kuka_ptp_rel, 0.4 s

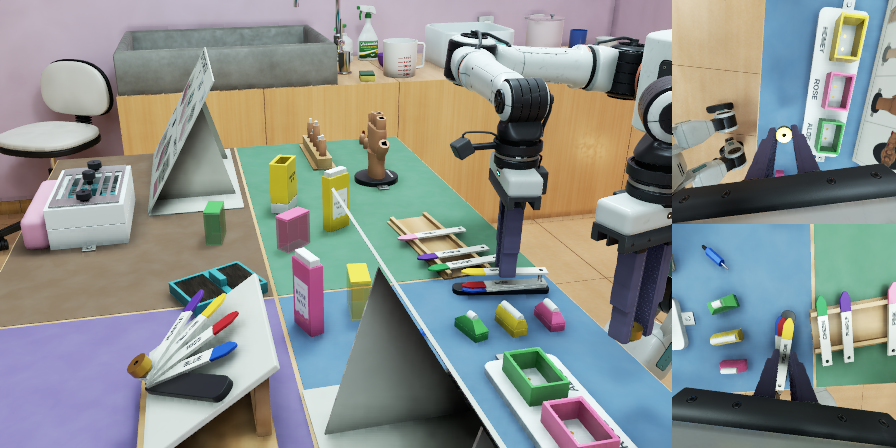R joints 96 23 -93 93 -84 89 -82, 463 -68 865, 0 0 -100, -46 -89 0, 17. L joints 124 32 -127 89 -60 75 133, 506 199 913, 0 0 -100, 100 -1 0, 25. Torso joints 273. Base. Camera 1124 647 1342, -42 -82 -40, -89 46 -1

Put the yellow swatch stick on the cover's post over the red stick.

R: PTP_REL {A1 -1.22, A2 -0.03, A3 -0.76, A4 0.15, A5 -1.19, A6 -1.18, A7 0.15}
R: GRIP(0.0)
L: GRIP(0.4)
